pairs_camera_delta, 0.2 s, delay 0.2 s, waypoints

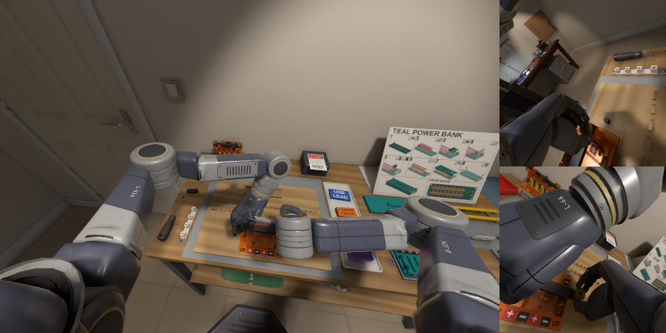R 106 200 539, 0 72 70, 33 -66 68, 18, tips 15 30 124, 24 63 125, 6 62 125, -10 43 56, -22 41 51. L -20 190 551, 0 72 69, 71 -48 51, 18, tips 16 -29 124, 24 -62 125, 6 -62 125, -10 -43 56, -22 -41 51. Base. Camera 1464, 0 -72 -69

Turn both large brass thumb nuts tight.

R: position x=+0 y=-5 z=-5 rotation rx=+0.0 ry=-1.8 rz=-1.7 grip=+7 thumb thumb_x=+0 thumb_y=-4 thumb_z=+0 index index_x=+0 index_y=+4 index_z=+0 middle middle_x=+0 middle_y=+5 middle_z=+0 ring ring_x=+1 ring_y=+0 ring_z=+1 little little_x=+1 little_y=-1 little_z=+1 | L: position x=+0 y=-5 z=-5 rotation rx=+0.5 ry=-1.9 rz=-1.8 grip=+7 thumb thumb_x=+0 thumb_y=+4 thumb_z=+0 index index_x=+0 index_y=-4 index_z=+0 middle middle_x=+0 middle_y=-4 middle_z=+0 ring ring_x=+0 ring_y=+0 ring_z=+0 little little_x=+0 little_y=+0 little_z=+0 | base forward=+0 left=+0 turn_left=+0.0
